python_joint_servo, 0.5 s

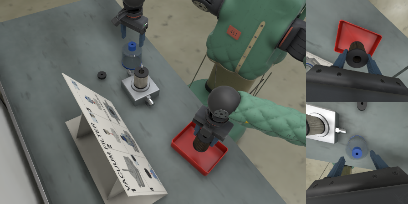R joints -34 108 51 135 111 -89 -127, 504 -345 139, 0 0 -100, 9 -100 0, 76. L joints 104 43 -91 113 102 -93 71, 687 121 120, 0 0 -100, 0 100 0, 54. Torso joints 443. Camera 1153 170 897, -49 -28 -82, -60 79 9
right.servo_j([-0.595, 1.888, 0.882, 2.362, 1.935, -1.559, -2.223])
right.gripper.move(0.076)
left.servo_j([1.817, 0.742, -1.593, 1.976, 1.785, -1.629, 1.238])
left.gripper.move(0.054)
torso.move(0.443)

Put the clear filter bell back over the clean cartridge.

right.servo_j([-0.626, 1.882, 0.845, 2.382, 1.879, -1.516, -2.215])
left.gripper.move(0.045)
